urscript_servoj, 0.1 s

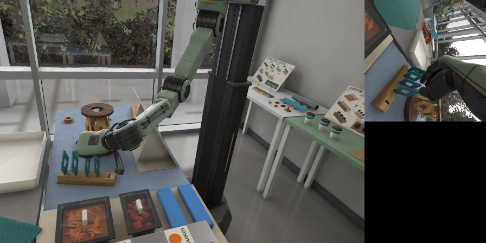R joints -35 49 38 -58 -99 46, 685 187 945, -27 -64 -72, 88 -47 9, 9, tips 20 42 148, 30 70 149, 8 71 150, -13 49 80. Torso joints 692. Base. Camera 868 970 1486, -53 -73 -44, -84 54 11
servoj([-0.6033, 0.8525, 0.6621, -1.0051, -1.7324, 0.7943])
rq_move(235)
set_thumb([0.020, 0.042, 0.148])
set_index([0.030, 0.070, 0.149])
set_middle([0.008, 0.071, 0.150])
set_ring([-0.013, 0.049, 0.080])
set_torso([0.692])
set_base([0.000, 0.000, 0.0000])

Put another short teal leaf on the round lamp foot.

servoj([-0.6034, 0.8517, 0.6639, -1.0052, -1.7327, 0.7938])
rq_move(236)
set_middle([0.007, 0.071, 0.150])
set_base([0.000, 0.000, 0.0002])
